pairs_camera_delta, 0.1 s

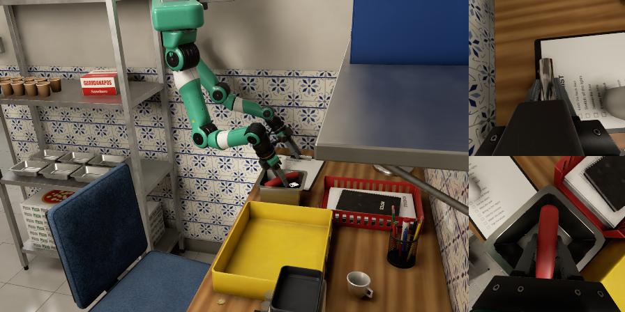R 184 96 1639, 45 72 53, 43 35 -84, 35. L 298 -7 2015, 60 80 10, -39 40 -83, 30. Base. Camera 854, -5 -91 -41

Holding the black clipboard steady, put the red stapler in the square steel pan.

R: position x=+1 y=+31 z=+14 rotation rx=-0.2 ry=+0.1 rz=+0.0 grip=-10 | L: position x=-1 y=+2 z=+1 rotation rx=+0.1 ry=-0.2 rz=+0.1 grip=-30 | base forward=+0 left=+0 turn_left=+0.0
